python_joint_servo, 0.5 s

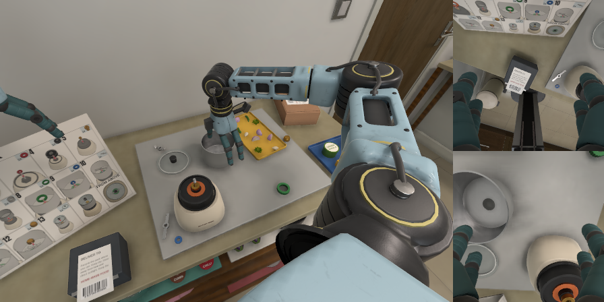R joints 89 75 -98 99 -94 84 41, 450 -410 171, -3 -5 -100, -96 28 1, 112, tips 19 -70 128, 19 67 129, -19 68 128, -19 -67 129. L joints 110 -13 -105 22 -65 101 -55, 578 0 380, 0 0 -100, 0 -100 0, 112, tips 19 66 131, 19 -66 131, -19 -66 131, -19 66 131. Torso joints 817. Base. Head -46 46. Camera 110 -61 658, 47 -50 -72, -72 -69 0
right.servo_j([1.559, 1.314, -1.715, 1.732, -1.635, 1.461, 0.714])
right.gripper.move(0.112)
right.move_thumb(0.019, -0.070, 0.128)
right.move_index(0.019, 0.067, 0.129)
right.move_middle(-0.019, 0.068, 0.128)
right.move_ring(-0.019, -0.067, 0.129)
left.servo_j([1.928, -0.224, -1.827, 0.380, -1.133, 1.771, -0.968])
left.gripper.move(0.112)
left.move_thumb(0.019, 0.066, 0.131)
left.move_index(0.019, -0.066, 0.131)
left.move_middle(-0.019, -0.066, 0.131)
left.move_ring(-0.019, 0.066, 0.131)
torso.move(0.817)
base.move(0.000, 0.000, 0.000)
head.move(-0.810, 0.807)

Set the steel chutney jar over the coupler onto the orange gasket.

right.servo_j([1.521, 1.008, -1.763, 1.162, -1.596, 1.385, 0.447])
right.move_thumb(0.019, -0.074, 0.127)
right.move_index(0.019, 0.074, 0.127)
right.move_middle(-0.019, 0.074, 0.126)
right.move_ring(-0.019, -0.074, 0.126)
left.servo_j([1.932, -0.218, -1.826, 0.391, -1.132, 1.772, -0.962])
